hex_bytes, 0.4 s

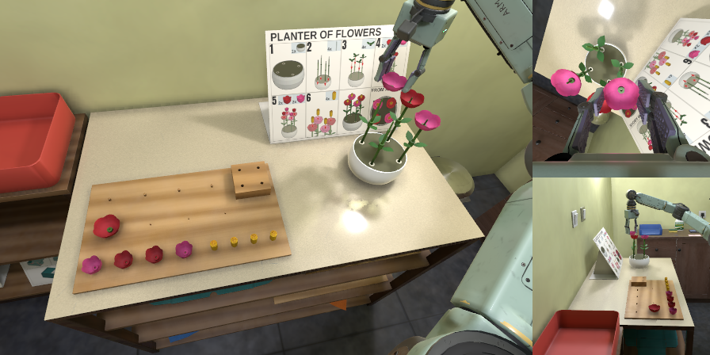R 310 364 550, 0 100 0, -70 0 71, 51. Base. Camera 629, 5 81 59, 100 -6 0

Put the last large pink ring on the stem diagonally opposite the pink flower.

84680581A8008008009F3800800800
